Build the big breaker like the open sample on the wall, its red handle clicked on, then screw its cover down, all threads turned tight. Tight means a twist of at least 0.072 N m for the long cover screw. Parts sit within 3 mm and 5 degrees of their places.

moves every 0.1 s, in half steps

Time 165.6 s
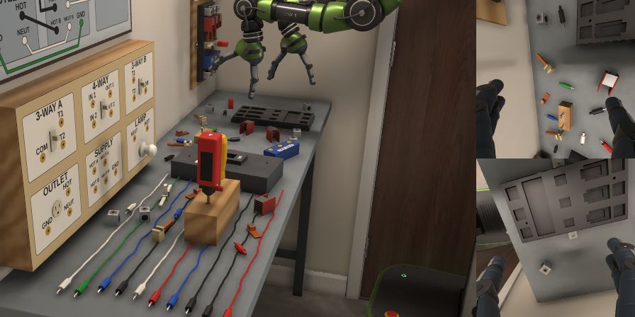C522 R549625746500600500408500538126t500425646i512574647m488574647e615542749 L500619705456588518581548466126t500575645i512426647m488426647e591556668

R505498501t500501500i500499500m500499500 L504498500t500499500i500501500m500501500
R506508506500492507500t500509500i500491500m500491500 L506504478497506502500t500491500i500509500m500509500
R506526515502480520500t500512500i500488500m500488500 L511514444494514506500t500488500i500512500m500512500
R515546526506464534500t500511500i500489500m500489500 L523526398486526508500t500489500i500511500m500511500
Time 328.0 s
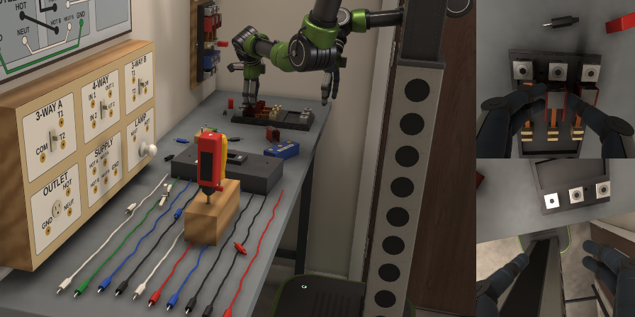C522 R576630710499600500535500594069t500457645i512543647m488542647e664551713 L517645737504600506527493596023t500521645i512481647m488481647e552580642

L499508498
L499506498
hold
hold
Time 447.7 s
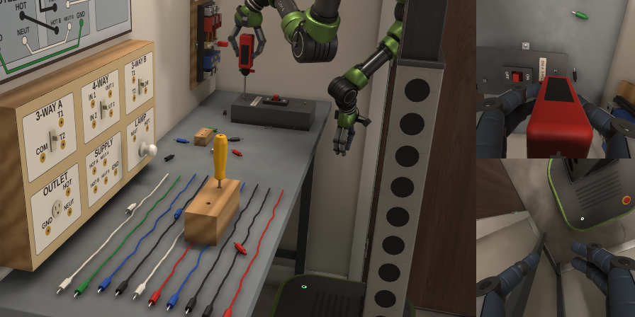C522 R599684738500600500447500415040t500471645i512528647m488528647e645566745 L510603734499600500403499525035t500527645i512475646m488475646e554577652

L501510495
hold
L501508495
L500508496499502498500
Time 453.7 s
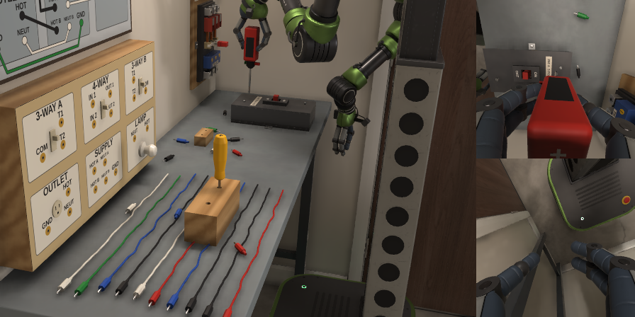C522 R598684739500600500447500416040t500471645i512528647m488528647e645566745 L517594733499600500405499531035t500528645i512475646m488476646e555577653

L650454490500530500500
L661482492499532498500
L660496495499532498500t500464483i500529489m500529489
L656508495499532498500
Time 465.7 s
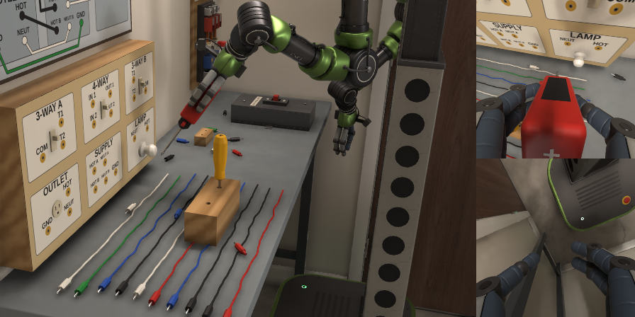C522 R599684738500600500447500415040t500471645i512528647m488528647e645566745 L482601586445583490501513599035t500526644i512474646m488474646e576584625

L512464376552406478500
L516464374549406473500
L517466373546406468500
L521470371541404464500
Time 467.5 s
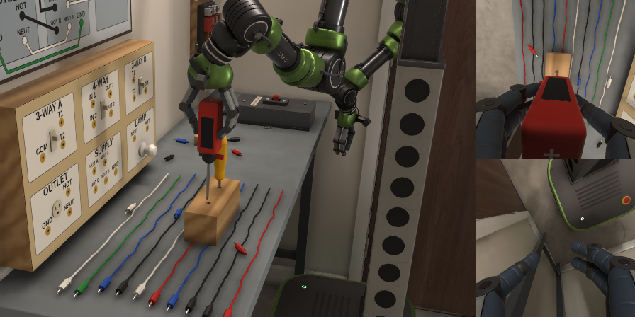C522 R598684738500600500447500415040t500471645i512528647m488528647e645566745 L491599536501600498404502528035t500526644i512474646m488474646e551581596

hold
hold
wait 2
L500500504501498497500
L501504506500496496500
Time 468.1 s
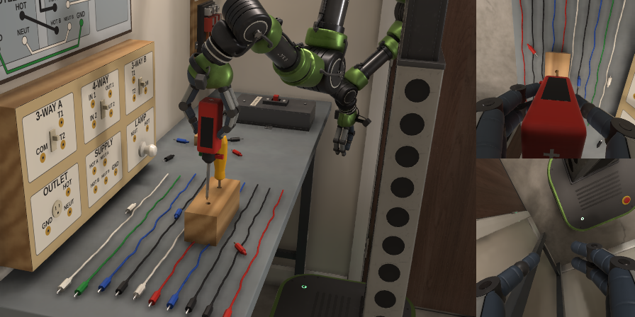C522 R598684738500600500447500415040t500471645i512528647m488528647e645566745 L491599537502600499404502528035t500526644i512474646m488474646e551581596

L501510506
L502518503
L501526502
L501536502
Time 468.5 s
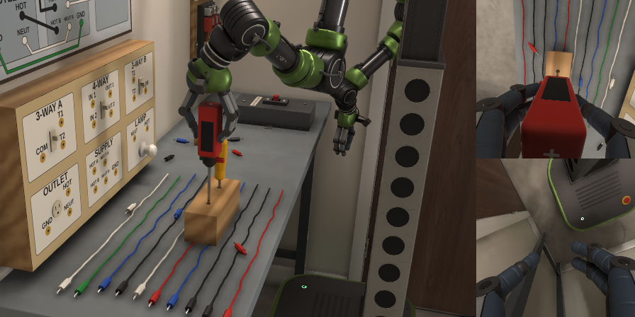C522 R598684738500600500447500415040t500471645i512528647m488528647e645566745 L491602537504600498404504526035t500526644i512474646m488474646e552581597

L501548502
L504556502
L503556501
L503552501
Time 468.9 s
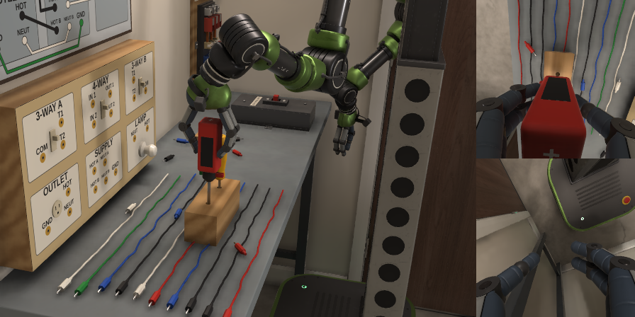C522 R598684738500600500447500415040t500471645i512528647m488528647e645566745 L491611537503600499404504526035t500526644i512474646m488474646e553582600

L501538502
L501526502
hold
hold
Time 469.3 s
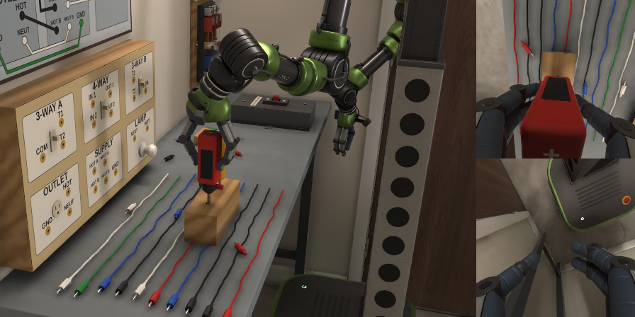C522 R598684738500600500447500415040t500471645i512528647m488528647e645566745 L491617537503600499404504526035t500526644i512474646m488474646e554583601

L501498502
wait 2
L503500501t500481494i500516496m500516496
Lt500500499i500501500m500501500
Lt500502500i500499500m500499500
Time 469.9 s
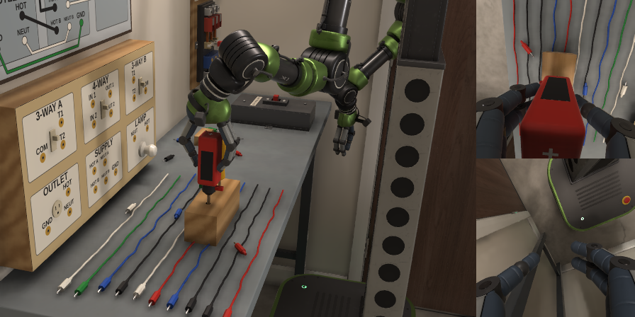C522 R598684738500600500447500415040t500471645i512528647m488528647e645566745 L491618537503600498404504526037t500527644i512473647m488474647e555583601

L501498502t500502500i500498500m500498500
Lt500502500i500497500m500497500
Lt500507501i500491500m500491500
Lt500513501i500488500m500488500
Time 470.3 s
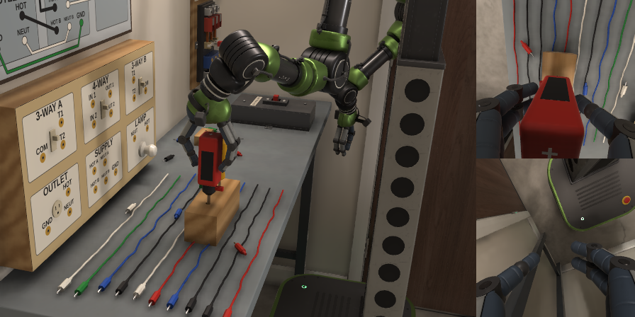C522 R599684738500600500447500415040t500471645i512528647m488528647e645566745 L491617537503600498404504526048t500533645i512467647m488468647e555583601

Lt500510501
L500498500
L500494500
L500474500
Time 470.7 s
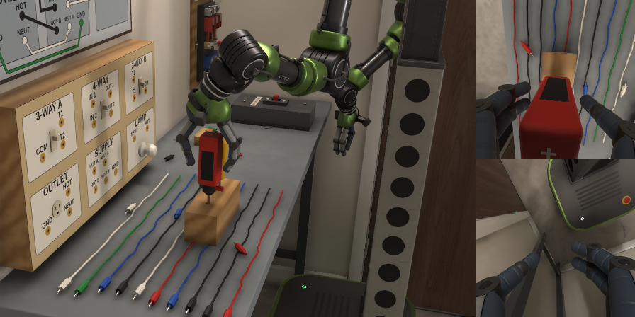C522 R599684738500600500447500415040t500471645i512528647m488528647e645566745 L491617537503600498404504526064t500541645i512460647m488460647e554583601

L501450502
L501414502
L501388497
L497376483
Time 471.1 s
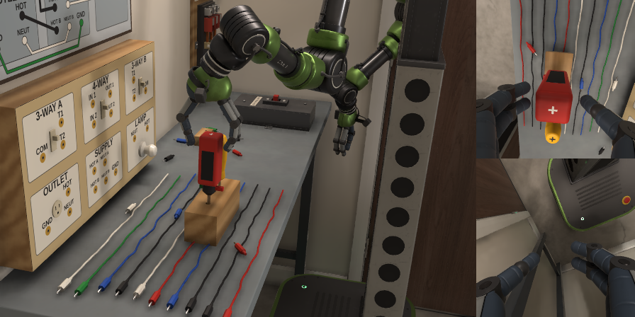C522 R599684738500600500447500415040t500471645i512528647m488528647e645566745 L491603537503600498404504526064t500541645i512460647m488460647e552582598

L493388465503500501500
L485442432504500502500
L478502404502500503500
L474556390502500503500
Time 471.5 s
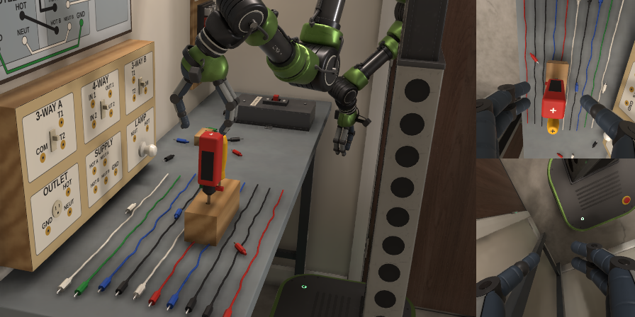C522 R599684738500600500447500415040t500471645i512528647m488528647e645566745 L488595526502600500404502526064t500541645i512459647m488460647e546578587

L475580396500500504500
L483582424
L489572455
L496548481
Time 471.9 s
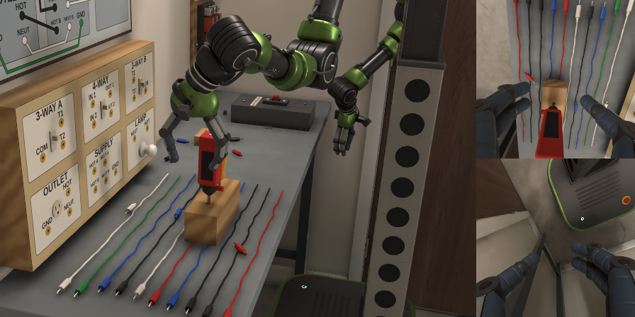C522 R598684738500600500447500415040t500471645i512528647m488528647e645566745 L485608513501600501404500526064t500541645i512459647m488460647e544574580

hold
hold
hold
hold
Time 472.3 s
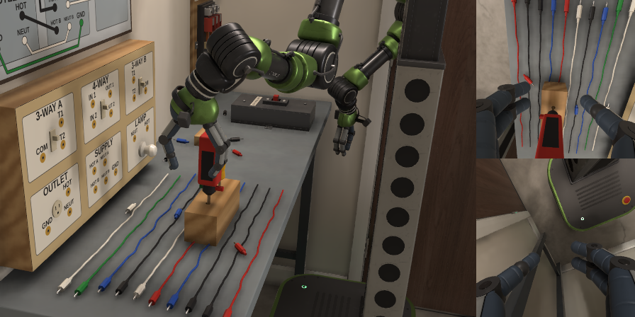C522 R599684738500600500447500415040t500471645i512528647m488528647e645566745 L485610513500600500404500526064t500541645i512459647m488460647e544574580

hold
hold
hold
hold
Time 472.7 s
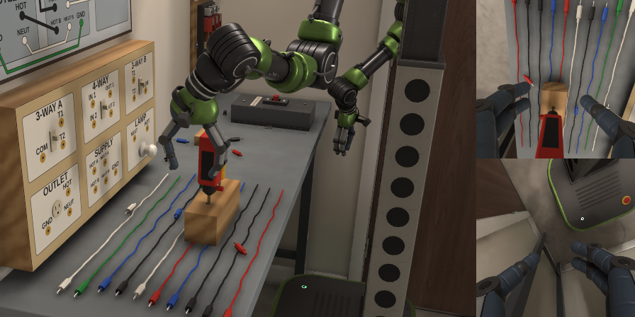C522 R598684738500600500447500415040t500471645i512528647m488528647e645566745 L485610513500600500404500526064t500541645i512459647m488460647e544574580

hold
hold
hold
hold
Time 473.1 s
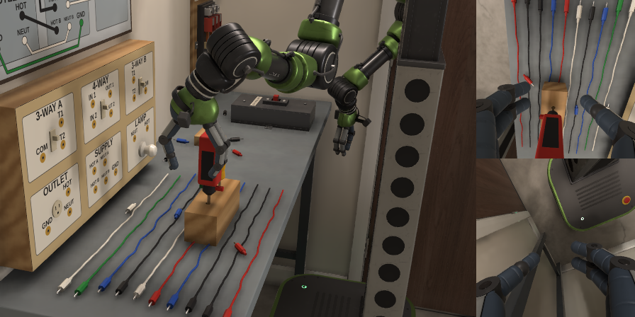C522 R598684738500600500447500415040t500471645i512528647m488528647e645566745 L485610513500600500404500526064t500541645i512459647m488460647e544574580

done
